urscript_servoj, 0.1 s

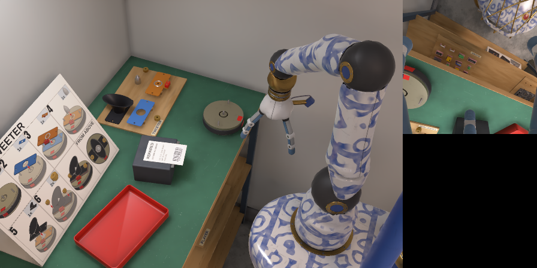R joints -15 0 -60 133 0 47 -134, 269 -209 946, 0 0 -100, 1 100 0, 142, tips 0 -82 147, 71 41 147, -71 41 147. Torso joints 493. Base. Camera 95 722 1946, 26 -62 -74, -91 -40 1
servoj([-0.2645, -0.0046, -1.0501, 2.3217, -0.0036, 0.8272, -2.3456])
rq_move(0)
set_thumb([0.000, -0.082, 0.147])
set_index([0.071, 0.041, 0.147])
set_middle([-0.071, 0.041, 0.147])
set_torso([0.493])
set_base([0.000, 0.000, 0.0000])

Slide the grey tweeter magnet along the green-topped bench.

servoj([-0.2632, -0.0001, -1.0516, 2.3193, 0.0017, 0.8287, -2.3520])
set_base([0.025, -0.048, 0.0060])
